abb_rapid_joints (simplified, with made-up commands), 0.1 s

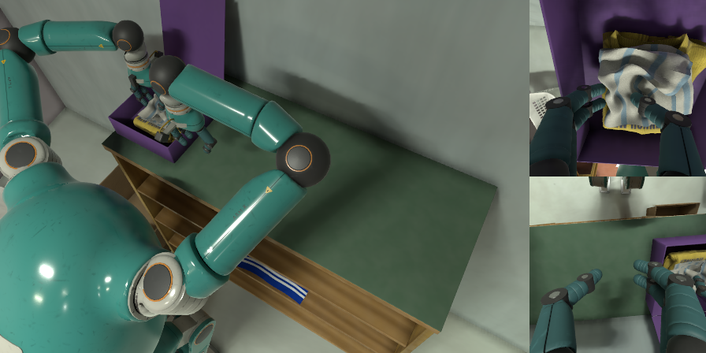R joints 145 53 -70 115 117 -94 2, 375 -15 1000, 9 5 -99, -8 100 4, 44, tips 0 -31 146, 12 30 147, -12 30 147. L joints 127 87 -78 118 -73 94 -25, 456 254 904, 1 3 -100, 10 -100 -3, 34, tips 0 26 145, 12 -25 147, -12 -25 147. Torso joints 323. Base. Camera 25 -548 1758, 41 38 -83, 61 -79 -6
T_ROB_R: MoveAbsJ [145.1,53.0,-69.9,114.7,117.5,-93.6,2.4], v10, fine, tool0;
T_ROB_R: g_MoveTo 43.9;
T_ROB_R: Set_thumb [0.0,-30.9,145.6];
T_ROB_R: Set_index [11.5,30.0,146.9];
T_ROB_R: Set_middle [-11.5,30.1,146.8];
T_ROB_L: MoveAbsJ [126.5,87.3,-77.6,117.6,-72.7,93.8,-25.4], v10, fine, tool0;
T_ROB_L: g_MoveTo 34.2;
T_ROB_L: Set_thumb [0.0,26.5,145.3];
T_ROB_L: Set_index [11.5,-24.9,146.7];
T_ROB_L: Set_middle [-11.5,-24.8,146.6];
Set_torso [322.9];
Set_base [0.0,0.0,0.0];

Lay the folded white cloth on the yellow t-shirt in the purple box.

T_ROB_R: MoveAbsJ [145.0,53.0,-69.9,114.8,117.4,-93.5,2.4], v10, fine, tool0;
T_ROB_R: g_MoveTo 44.4;
T_ROB_R: Set_thumb [0.0,-31.4,145.6];
T_ROB_R: Set_index [11.5,30.2,146.9];
T_ROB_R: Set_middle [-11.5,29.7,146.8];
T_ROB_L: MoveAbsJ [126.9,87.0,-78.2,117.7,-72.7,93.5,-25.1], v30, fine, tool0;
T_ROB_L: g_MoveTo 34.6;
T_ROB_L: Set_thumb [0.0,25.9,145.1];
T_ROB_L: Set_index [11.5,-26.1,146.8];
T_ROB_L: Set_middle [-11.5,-25.7,146.7];
Set_torso [324.1];
Set_base [0.0,-0.1,0.0];
